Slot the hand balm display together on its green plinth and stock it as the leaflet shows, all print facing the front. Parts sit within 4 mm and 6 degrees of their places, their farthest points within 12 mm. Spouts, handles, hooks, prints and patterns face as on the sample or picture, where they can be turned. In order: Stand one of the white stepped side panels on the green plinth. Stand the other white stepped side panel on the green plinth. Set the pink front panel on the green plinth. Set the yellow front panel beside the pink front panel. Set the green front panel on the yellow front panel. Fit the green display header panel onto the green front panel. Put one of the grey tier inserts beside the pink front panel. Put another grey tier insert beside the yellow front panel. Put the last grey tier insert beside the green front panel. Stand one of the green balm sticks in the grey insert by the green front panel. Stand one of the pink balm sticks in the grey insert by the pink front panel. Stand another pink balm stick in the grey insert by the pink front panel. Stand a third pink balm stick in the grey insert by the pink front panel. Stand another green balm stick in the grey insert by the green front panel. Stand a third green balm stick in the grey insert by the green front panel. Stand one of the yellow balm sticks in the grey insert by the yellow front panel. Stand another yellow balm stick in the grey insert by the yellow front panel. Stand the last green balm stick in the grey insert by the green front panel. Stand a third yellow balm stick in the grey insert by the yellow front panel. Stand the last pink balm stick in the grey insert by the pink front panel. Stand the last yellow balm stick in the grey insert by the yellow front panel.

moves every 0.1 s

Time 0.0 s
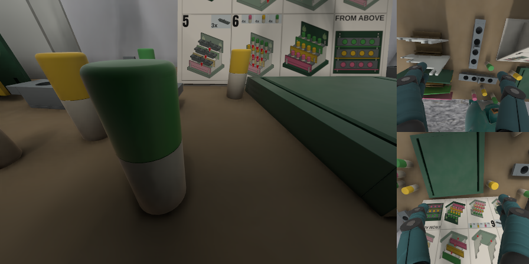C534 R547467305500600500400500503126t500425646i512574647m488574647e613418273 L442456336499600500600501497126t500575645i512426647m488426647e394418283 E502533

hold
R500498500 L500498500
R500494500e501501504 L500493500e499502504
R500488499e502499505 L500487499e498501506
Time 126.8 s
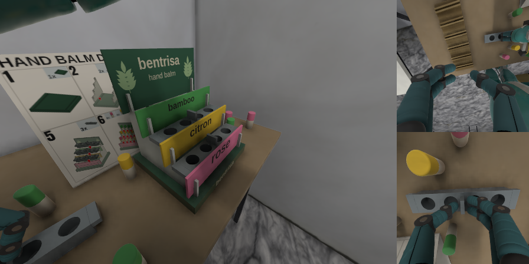C534 R432561264501600501428501430015t500483646i512516647m488515647e497480289 L394489213499600499585502552026t500522645i512479646m488479647e395441139 E470533

R500506501t500506500i500494500m500494500
R500500500t500506500i500494500m500494500
Rt500506500i500494500m500494500
Rt500502499i500499499m500499499
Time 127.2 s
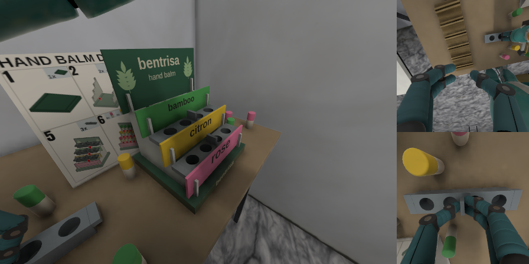C534 R432562264500600501428501430004t500488647i512510648m488510648e497481289 L394489213499600499585502552026t500522645i512479646m488479647e395441139 E470533

R500495500t500509496i500493497m500493497
R500487500t500517491i500488494m500487494
R501476501t500522488i500483492m500483492
R504466503
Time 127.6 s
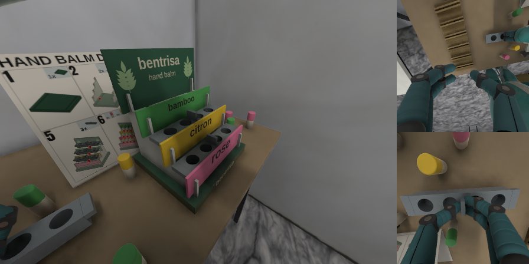C534 R432555264500600501429501430002t500490645i512509647m488509647e498477291 L394489213499600499585502552026t500522645i512479646m488479647e395441139 E470533

R511454507i500483492m500483492
R518447512499499500500
R526446516499497500500
R532448519499497500500
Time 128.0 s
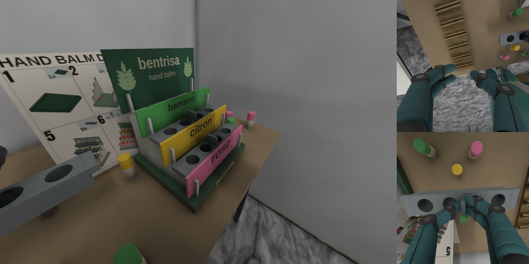C534 R440535268500600501430500429002t500490645i512509647m488509647e506463300 L394489213499600499585501552026t500522645i512479646m488479647e395441139 E470533

R535451521499497500500
R537453522499496500500
R538456527499496500500
R537462533499497500500
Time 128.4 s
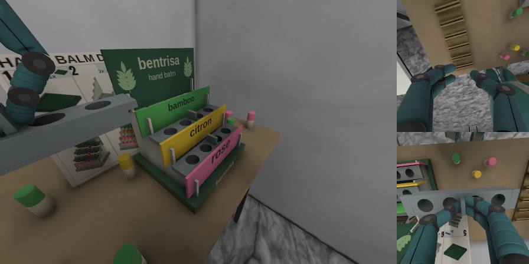C534 R456514278498600500434499425002t500490645i512509647m488509647e523451311 L394489213499600499585501552026t500522645i512479646m488479647e395441139 E470533

R535471542499497500500
R532482549499497499500
R528493554499497499500
R525501557
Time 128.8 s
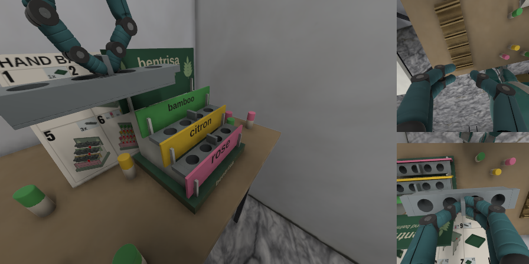C534 R472505302498600498438497422002t500490645i512509647m488509647e543448318 L394489213499600499585501552026t500522645i512479646m488479647e395441139 E470533

R525506558500499500500
R525507557
R524508554
R522509549
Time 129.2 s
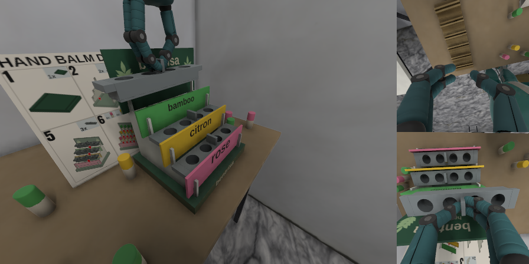C534 R482509326498600497438497422002t500490645i512509647m488509647e556452320 L394489213499600499585502552026t500522645i512479646m488479647e395441139 E470533

R517509535
R511508522
R505505510
hold
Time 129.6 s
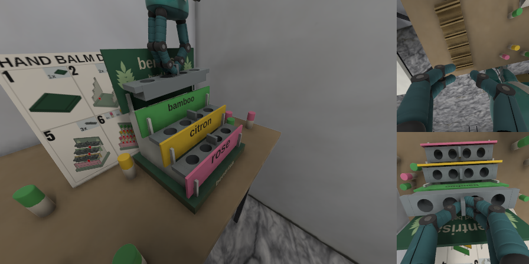C534 R487511335498600497438497421002t500490645i512509647m488509647e560454321 L394489213499600499585502552026t500522645i512479646m488479647e395441139 E470533

hold
hold
hold
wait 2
R499499499
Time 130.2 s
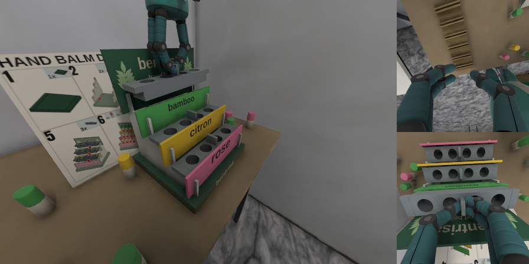C534 R487511335498600497438497422002t500490645i512509647m488509647e560454321 L394489213499600499585502552026t500522645i512479646m488479647e395441139 E470533

hold
hold
hold
R497505503501500500500
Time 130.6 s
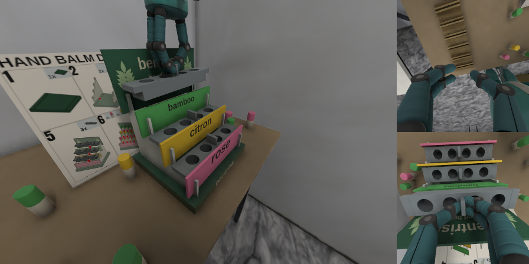C534 R486511335498600498438497422002t500490645i512509647m488509647e560454321 L394489213499600499585502552026t500522645i512479646m488479647e395441139 E470533

R495510505
R496513503
R499513501
R500513500
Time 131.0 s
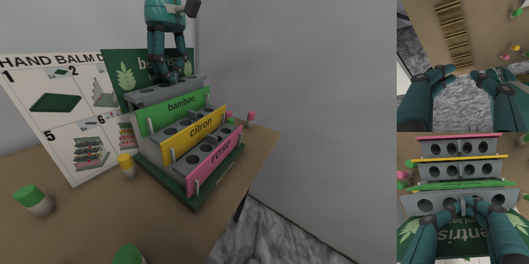C534 R485517336498600498438498422002t500490645i512509647m488509647e558457321 L394489213499600499585502552026t500522645i512479646m488479647e395441139 E470533

R500512500
R499508499t500519490m500482491
R499505498
R500505499499500501500
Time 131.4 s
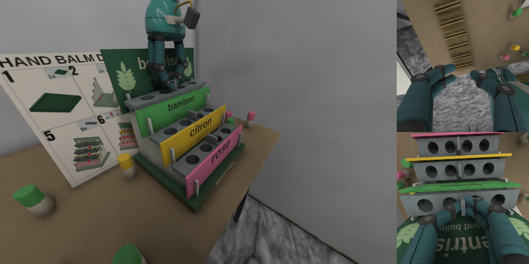C534 R484520335498600498438498421002t500490645i512509647m488509647e558459321 L394489213499600499585502552026t500522645i512479646m488479647e395441139 E470533

R501506501497500502500
R501507501498500502500
R500507501
R500507500
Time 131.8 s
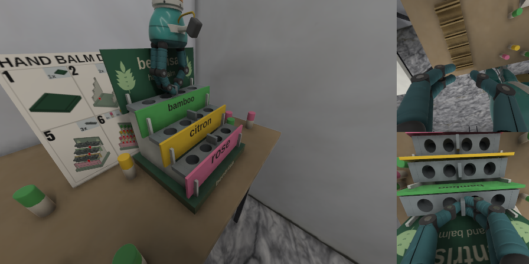C534 R485523336496600496438494422002t500490645i512509647m488509646e559461322 L394489213499600499585502552026t500522645i512479646m488479647e395441139 E470533

R500507500
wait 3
Rt500510495i500491496m500491496
R500500501t500499500i500499500m500499500
Rt500499500i500501500m500501500
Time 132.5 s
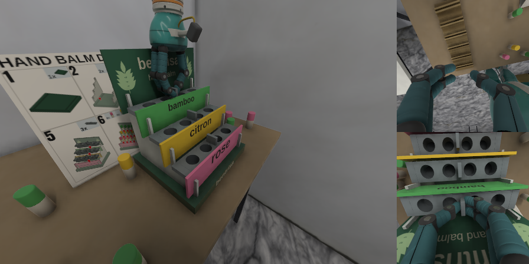C534 R485525336496600496438494422002t500489645i512509647m488509647e559462322 L394489213499600499585502552026t500522645i512479646m488479647e395441139 E470533

R500500500t500498500i500503500m500503500
R500499500t500497500i500504500m500504500
R500497500t500492500i500508500m500508500
R500494500t500484500i500515500m500515500
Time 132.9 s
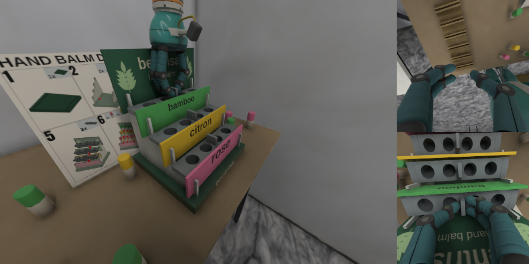C534 R485525336496600496438495422010t500486646i512513647m488513647e559461322 L394489213499600499585502552026t500522645i512479646m488479647e395441139 E470533

R500491500t500482500i500518500m500518500
R500486500
R501481501t500494500
R507478504499501500500
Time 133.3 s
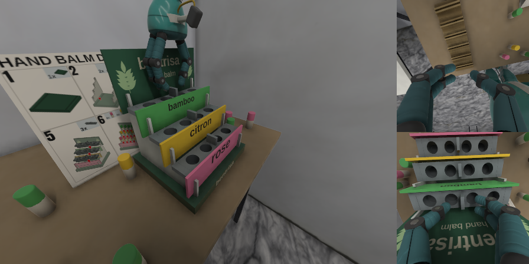C534 R485518336496600496438495422046t500467646i512531647m488531647e560459321 L394489213499600499585502552026t500522645i512479646m488479647e395441139 E470533

R516478507500504500500e513485498
R531488513500510499500
R544498519500516499500
R554508522501525499500
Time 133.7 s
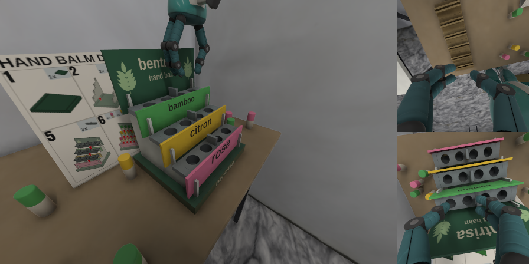C534 R497513341496600496428495431047t500467646i512532647m488532647e570455320 L394490213499600499585501552026t500522645i512479646m488479647e395442139 E470533

R559511525501533499500
R558514524501537498500
R555519523501538497500
R540530518500534498500
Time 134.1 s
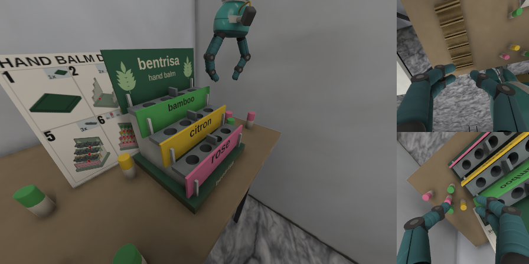C534 R523519352498600500402498479047t500467646i512532647m488532647e589455316 L394489213499600499585501552026t500522645i512479646m488479647e395442139 E470533

R525540513500529498500
R513549508500523498500
R505552504500518499500e494518504
R501544501500511499500
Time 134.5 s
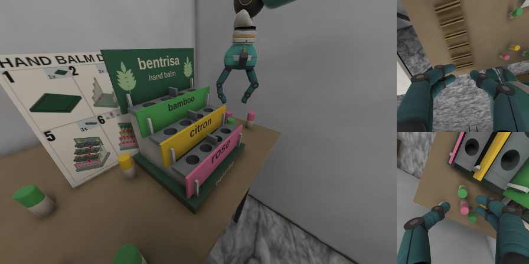C534 R530540356500600500401500516047t500467646i512532647m488532647e590462316 L394489213499600499585502552026t500522645i512479646m488479647e395442139 E470533

R500529500
R500514500501501500500
R500504500
hold
